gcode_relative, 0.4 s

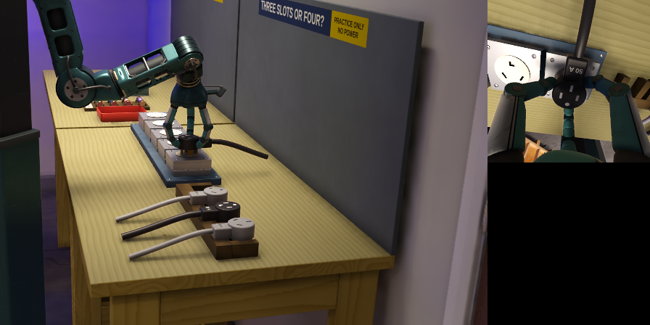R 347 -222 99, 2 -1 -100, -89 -45 -1, 46, tips 0 -31 152, 27 16 152, -28 16 152. Base. Camera -1113 -1110 568, 86 43 -29, 46 -89 5

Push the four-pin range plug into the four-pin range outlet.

G91 G1 X0.3 Y0.5 Z-18.7 A0.0 B0.0 C0.0 S31.0
